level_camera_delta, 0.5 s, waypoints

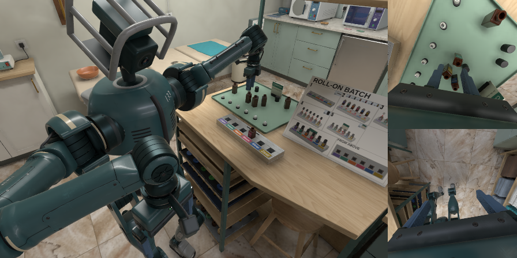R -71 453 251, 0 100 0, -64 0 -77, 110. L 296 568 1150, -1 100 -2, 61 2 79, 42. Base. Camera 685, -2 60 80, 100 4 0

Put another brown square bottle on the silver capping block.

R500500500500500500500 L504515518501499499500 B499500500
